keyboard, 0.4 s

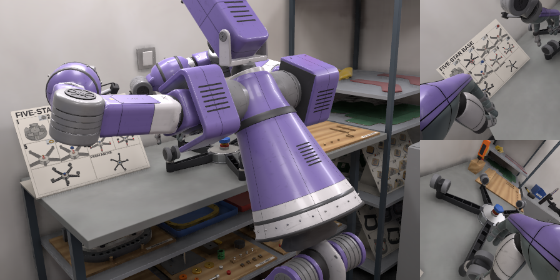R -162 458 1542, -3 100 -1, 85 3 53, 65, tips 15 7 125, 24 86 126, 6 87 126, -10 40 66. L -355 360 1216, 0 100 0, 41 0 -91, 0, tips 14 -41 123, 22 -50 125, 4 -50 125, -13 -51 122. Base. Camera 582, -1 29 96, 100 4 0

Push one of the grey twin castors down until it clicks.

R> d52 r44 w24 q8 x1
